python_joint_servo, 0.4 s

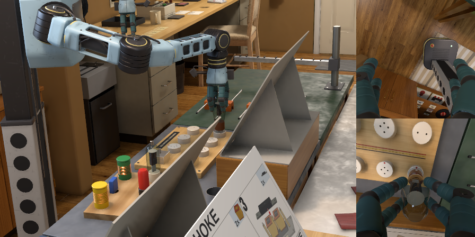R joints 71 27 -74 70 -109 90 146, 581 -144 126, 1 -1 -100, 27 96 0, 23, tips 19 -19 130, 19 20 130, -19 22 130, -19 -21 131. L joints 89 106 -68 147 -73 101 -47, 275 342 285, 0 0 -100, 2 -100 0, 112, tips 19 66 131, 19 -66 131, -19 -66 131, -19 66 131. Torso joints 760. Base. Camera 437 -1952 754, 1 94 -34, 100 -2 -5
right.servo_j([1.242, 0.463, -1.291, 1.214, -1.899, 1.565, 2.554])
right.gripper.move(0.023)
right.move_thumb(0.019, -0.019, 0.130)
right.move_index(0.019, 0.020, 0.130)
right.move_middle(-0.019, 0.022, 0.130)
right.move_ring(-0.019, -0.021, 0.131)
left.servo_j([1.560, 1.852, -1.191, 2.557, -1.271, 1.764, -0.819])
left.gripper.move(0.112)
left.move_thumb(0.019, 0.066, 0.131)
left.move_index(0.019, -0.066, 0.131)
left.move_middle(-0.019, -0.066, 0.131)
left.move_ring(-0.019, 0.066, 0.131)
torso.move(0.760)
base.move(0.000, 0.000, 0.000)

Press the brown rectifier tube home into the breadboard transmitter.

right.servo_j([1.224, 0.457, -1.299, 1.195, -1.908, 1.540, 2.544])
right.gripper.move(0.008)
right.move_thumb(0.019, -0.010, 0.127)
right.move_index(0.020, 0.005, 0.125)
right.move_middle(-0.018, 0.003, 0.123)
right.move_ring(-0.018, -0.003, 0.124)
left.servo_j([1.559, 1.851, -1.192, 2.580, -1.272, 1.764, -0.819])
